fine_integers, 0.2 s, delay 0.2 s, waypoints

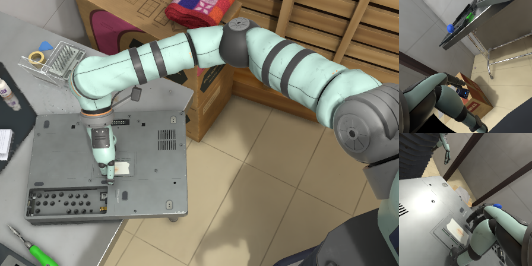R 502 -442 40, 2 4 -100, 30 95 4, 41, tips 13 3 98, 13 76 99, 5 37 62. L 279 -26 -27, 0 0 -100, -100 0 0, 81, tips 13 10 103, 18 -89 104, 3 -89 105. Camera 453 -37 949, -15 -41 -90, -94 34 0
50202,-44173,3955,4709,30959,599,4106,1312,269,9757,1293,7572,9891,488,3697,6191,27908,-2622,-2653,22209,-22218,-95,8060,1276,1028,10333,1782,-8899,10427,343,-8949,10526

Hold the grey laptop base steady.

50070,-43971,2872,4712,30960,634,3809,1313,569,9456,1293,7272,9491,486,3696,6181,27904,-2615,-2661,22224,-22221,3,8060,1275,1028,10333,1782,-8899,10428,343,-8949,10526
